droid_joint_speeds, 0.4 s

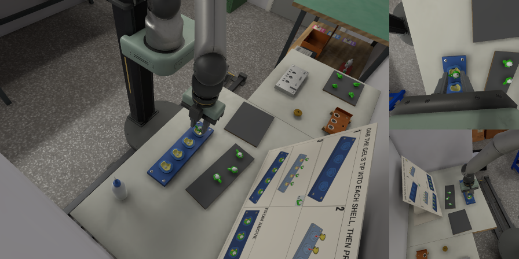R joints 23 25 -16 116 11 40 -137, 401 -265 45, 0 0 -100, 100 2 0, 29. Torso joints 463. Base. Camera 601 -662 636, -28 52 -81, 80 59 10

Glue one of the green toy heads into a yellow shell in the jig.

[0.01, 0.02, 0.01, 0.00, 0.00, -0.02, -0.02, 0.80, 0.000, 0.000, 0.000, 0.000]
